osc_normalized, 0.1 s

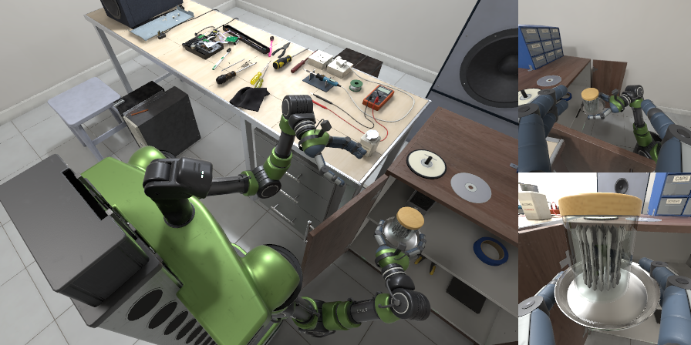R 511 -398 735, 97 16 -18, 18 -98 10, 102, tips 0 -60 146, 12 56 148, -12 62 147. L 446 -192 968, 10 -96 -24, -99 -11 0, 104, tips 0 62 145, 12 -60 147, -12 -60 147. Camera -48 -347 1583, 41 43 -80, 68 -73 -4

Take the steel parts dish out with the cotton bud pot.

[-0.045, 0.060, 0.108, 0.002, -0.002, 0.081, -0.39, 0.000, 0.000, 0.000, 0.000, 0.000, 0.000, 0.000, 0.000, 0.000, 0.000, 0.000, 0.000, 0.000, 0.000, 0.000, -0.66, 0.000, 0.000, 0.000, 0.000, 0.000, 0.000, 0.000, 0.000, 0.000]
